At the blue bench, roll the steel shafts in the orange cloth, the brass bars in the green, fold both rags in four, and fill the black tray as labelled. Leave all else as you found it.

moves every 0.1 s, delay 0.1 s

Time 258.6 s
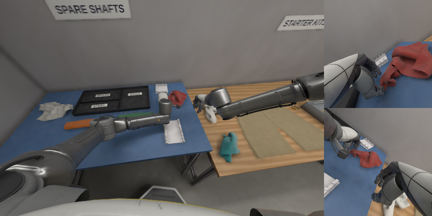C548 R557634368500600500486500599026t515530634i525572635m507572635r488572632e624533305 L503651401494591540513541410034t515474634i525424635m507423636r489423631e431612315 E505548

L499502497
L499501495
L499501492t499504501
L499501488
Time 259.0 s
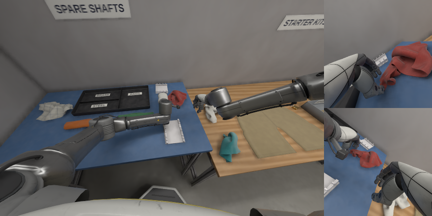C548 R557634368500600500486500599026t515530634i525572635m507572635r488572632e624533305 L503651400494591540513541410031t515471634i525424635m507423636r489423631e430611314 E505548

L499500486t499507501
L499500485t498508501
L499500485t498509501
L499501485t498509501
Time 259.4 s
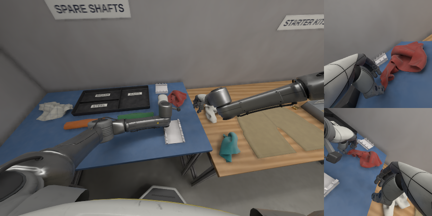C548 R557634368500600500486500599026t515530634i525572635m507572635r488572632e624533305 L503651394494591541513541410033t515472634i525424635m507423636r489423631e428613312 E505548

L499501486
L499501486t498509501
L499501485t498510501e497502497
L499502485
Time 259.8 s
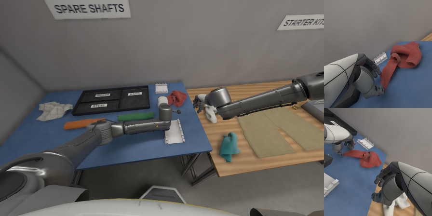C548 R557634368500600500486500599026t515530634i525572635m507572635r488572632e624533305 L503651390494591541513541410033t515473634i525424635m507423636r489423631e427615311 E505548

L499502486t498510501
L499502487t498510501
L499501489t498511501
L499502492
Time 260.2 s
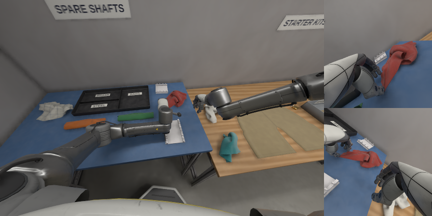C548 R557634368500600500486500599026t515530634i525572635m507572635r488572632e624533305 L503651385494591541513541410034t515473634i525424635m507423636r489423631e426616309 E505548

L499502494t498512501
hold
hold
Lt498512501
